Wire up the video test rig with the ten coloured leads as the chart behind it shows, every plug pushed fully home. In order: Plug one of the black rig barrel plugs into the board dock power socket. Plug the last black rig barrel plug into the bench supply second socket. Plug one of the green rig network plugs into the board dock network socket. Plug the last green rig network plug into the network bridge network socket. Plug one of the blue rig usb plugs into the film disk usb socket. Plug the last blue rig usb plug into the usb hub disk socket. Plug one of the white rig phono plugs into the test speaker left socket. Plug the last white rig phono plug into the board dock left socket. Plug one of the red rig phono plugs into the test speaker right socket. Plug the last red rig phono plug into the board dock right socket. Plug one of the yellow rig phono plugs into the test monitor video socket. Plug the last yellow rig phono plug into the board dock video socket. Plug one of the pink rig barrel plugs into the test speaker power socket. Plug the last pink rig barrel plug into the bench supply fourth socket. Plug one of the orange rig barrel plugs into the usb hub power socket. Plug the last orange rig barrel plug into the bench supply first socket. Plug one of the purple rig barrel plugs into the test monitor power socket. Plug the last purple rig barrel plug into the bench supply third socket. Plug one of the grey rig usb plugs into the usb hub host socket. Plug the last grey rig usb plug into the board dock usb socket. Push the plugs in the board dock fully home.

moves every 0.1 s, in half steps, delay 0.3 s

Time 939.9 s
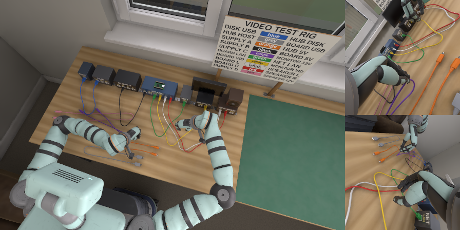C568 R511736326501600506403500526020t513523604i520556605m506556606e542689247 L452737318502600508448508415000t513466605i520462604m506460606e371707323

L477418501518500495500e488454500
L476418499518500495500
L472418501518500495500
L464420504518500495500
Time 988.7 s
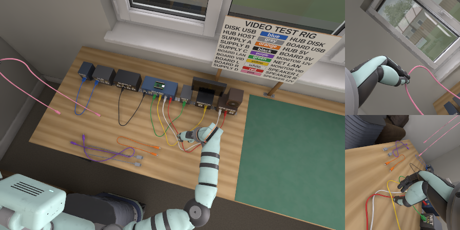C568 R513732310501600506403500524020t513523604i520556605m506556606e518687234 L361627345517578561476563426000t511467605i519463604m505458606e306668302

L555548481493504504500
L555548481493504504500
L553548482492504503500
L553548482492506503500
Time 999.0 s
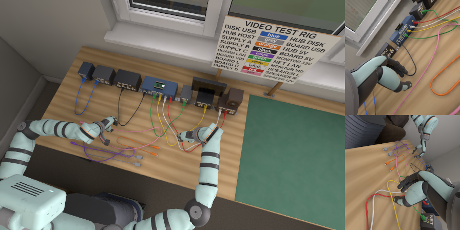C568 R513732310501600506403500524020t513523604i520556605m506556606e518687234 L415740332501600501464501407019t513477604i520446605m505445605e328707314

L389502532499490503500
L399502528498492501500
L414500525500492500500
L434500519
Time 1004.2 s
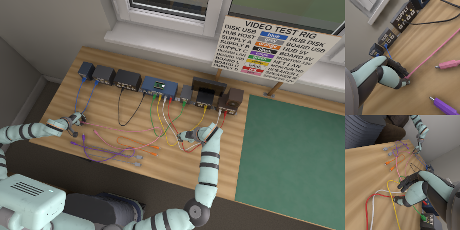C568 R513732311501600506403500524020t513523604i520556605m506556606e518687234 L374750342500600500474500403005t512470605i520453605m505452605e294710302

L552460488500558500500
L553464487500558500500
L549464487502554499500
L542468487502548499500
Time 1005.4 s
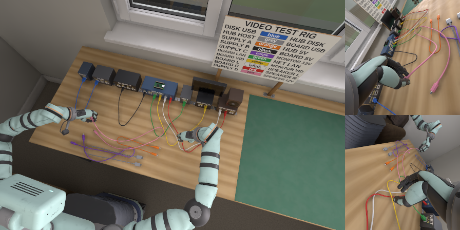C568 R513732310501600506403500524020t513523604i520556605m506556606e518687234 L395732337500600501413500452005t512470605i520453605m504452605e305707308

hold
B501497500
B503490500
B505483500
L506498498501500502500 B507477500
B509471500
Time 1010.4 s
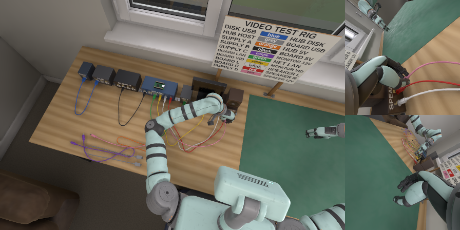C568 R667732315501600506403500525020t513523604i520556605m506556606e671687239 L568741338501600502402500517005t512470605i520453605m504452605e480716319

L508528512502506499500
L500514507
L498502501
L497496499502500499500
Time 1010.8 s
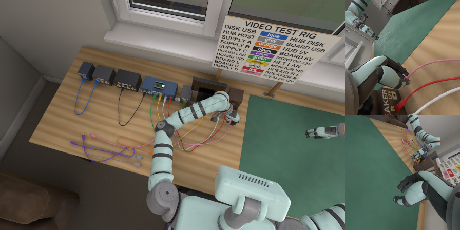C568 R667732315501600506403500525020t513523604i520556605m506556606e671687239 L574748340501600502406500533005t512470605i520453605m504452605e488720318

hold
hold
L499498498
hold
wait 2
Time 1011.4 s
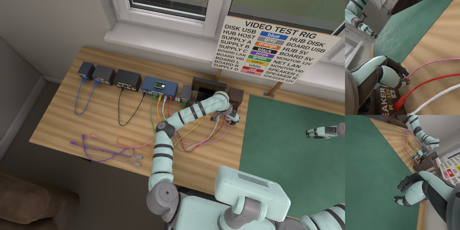C568 R667732315501600506403500525020t513523604i520556605m506556606e671687239 L574749340501600503406500533005t512470605i520453605m504452605e488721318

L500498512498502501500
L504498524
L504498524
L503498519
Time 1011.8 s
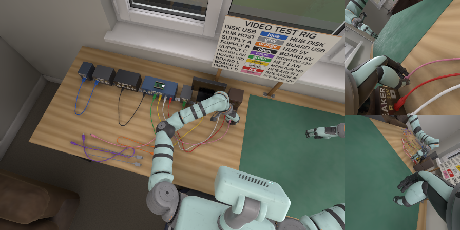C568 R667732315501600506403500525020t513523604i520556605m506556606e671687239 L574749341501600502406500534005t512470605i520453605m504452605e489720318

L503496515
L501496509
hold
L498496501
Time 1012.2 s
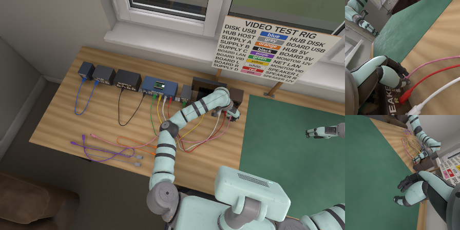C568 R667732315501600506403500525020t513523604i520556605m506556606e671687239 L576749346501600501406500534005t512470605i520454605m504452605e493719319

hold
hold
L495500503
L494502506
L495496508
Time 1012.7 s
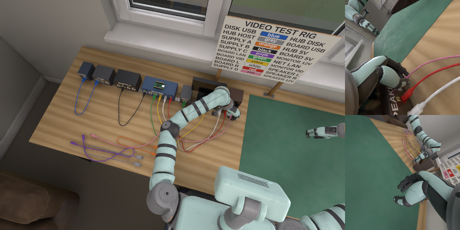C568 R667732315501600506403500525020t513523604i520556605m506556606e671687239 L576749347501600502406500534005t513470605i520453605m504452605e494719319

L495492508
L495494508
L495498510
L497498509
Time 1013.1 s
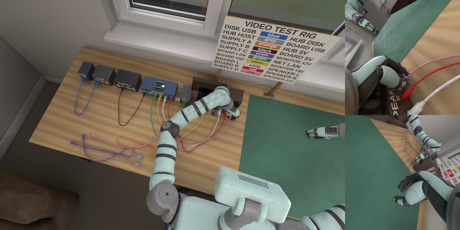C568 R667732315501600506403500525020t513523604i520556605m506556606e671687239 L576749347501600503406500534005t513470605i520453605m504451606e493719319

L501496509
L499496506
L495496503
L495496503494502502500
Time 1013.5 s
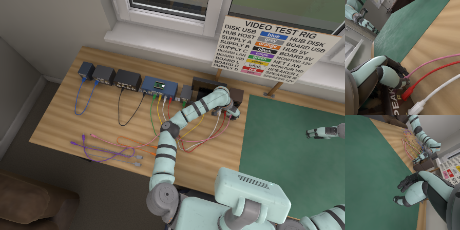C568 R667732315501600506403500525020t513523604i520556605m506556606e671687239 L576749347501600504406500534005t513470605i520453605m504451606e494719318

hold
L495496503
hold
hold
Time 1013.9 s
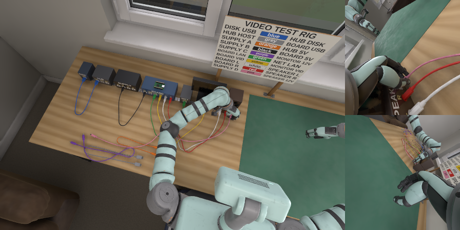C568 R667732315501600506403500525020t513523604i520556605m506556606e671687239 L576749347501600504406500534005t513469605i520453605m504451606e493719319

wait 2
Lt502483493i498508497m500509496
Lt501492497i499502499m500504498
Lt500502499i500496500m501498499
Lt500505500i500494500m501496499
Lt500506500i500494500m501496499
Lm500497500
Lt500502500i500498500
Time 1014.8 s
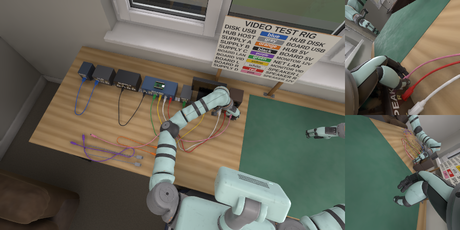C568 R667732315501600506403500525020t513523604i520556605m506556606e671687239 L576749347501600504406500534010t513472604i520450605m505449605e493719319

hold
L496498501505500497500
L496502493525498491500
L497502488528498489500
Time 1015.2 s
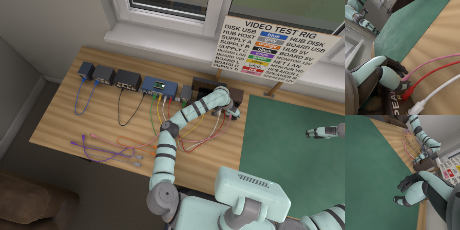C568 R667732315501600506403500525020t513523604i520556605m506556606e671687239 L576749347501600505406500534017t513475604i520446605m505446605e493719319

L496498491514500493500
hold
hold
hold
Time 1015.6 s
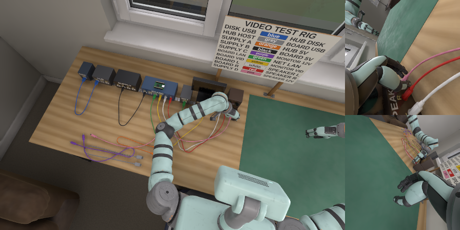C568 R667732315501600506403500525020t513523604i520556605m506556606e671687239 L575750347507598521405500532017t513475604i520446605m505446605e487722318

Lt500496500i500505500m500505500
hold
Lt500496500i500505500m500505500
Lt500496500i500505500m500505500
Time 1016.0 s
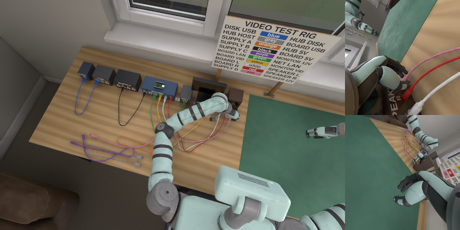C568 R667732315501600506403500525020t513523604i520556605m506556606e671687239 L576750347507598521405500532016t513475604i520447605m505446605e487723318

Lt500501500i500505500m500500499
Li500505500
Lt500498500m500502500
Lt501490497i499503498m500506498
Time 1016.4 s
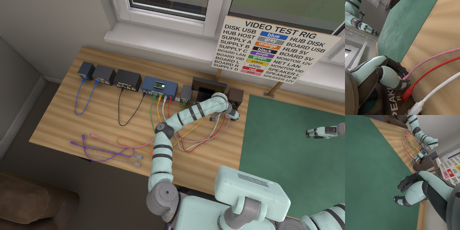C568 R667732315501600506403500525020t513523604i520556605m506556606e671687239 L576750347507598520405500532008t513472605i520452606m505450606e487723318

Lt502483494i498505497m499509497
Lt502484495m499507497
Lt501486495i498506498
L494494499m500508497
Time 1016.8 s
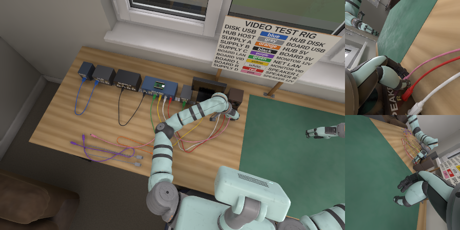C568 R667732315501600506403500525020t513523604i520556605m506556606e671687239 L576750347507598520405500532006t513471604i520454605m506451605e487723318

L494492502i499507497
L497494507t502486495m500509496
L498494508t502485495i499507497
L500496512t501484494i498508497m499510495
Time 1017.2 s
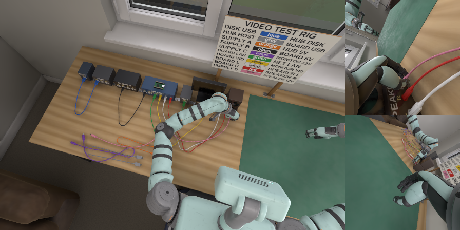C568 R667732315501600506403500525020t513523604i520556605m506556606e671687239 L575750347507598520405500533005t512470604i520454605m506451606e487723318

L499498513t501482493i497509496m498511494
L496498512
L496498512
L499494513m500511495
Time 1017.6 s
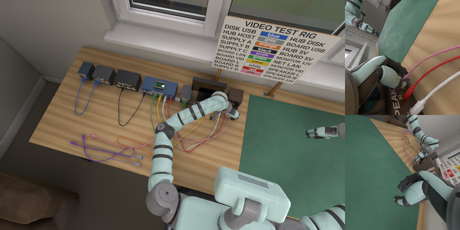C568 R667732315501600506403500525020t513523604i520556605m506556606e671687239 L576749348507598520406500533005t514470604i521453605m506451606e488722318

L500496512
L502500511
L500502512
L496504512
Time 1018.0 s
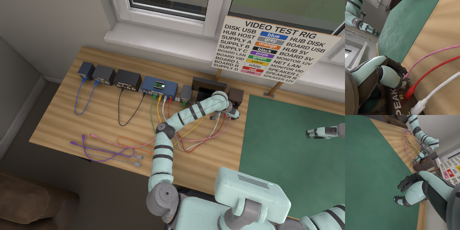C568 R667732315501600506403500525020t513523604i520556605m506556606e671687239 L576749348507598520406500533005t515469604i520452605m506450606e488722318

L494502513
L493498514
L494496506
L493496500
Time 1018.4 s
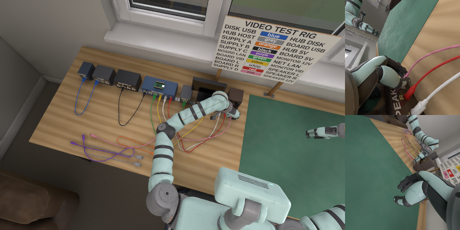C568 R667732315501600506403500525020t513523604i520556605m506556606e671687239 L576750349507598520406500533005t515468604i520452606m506450606e489722318

L493498497
hold
hold
Lt501488495i499508497m499509496
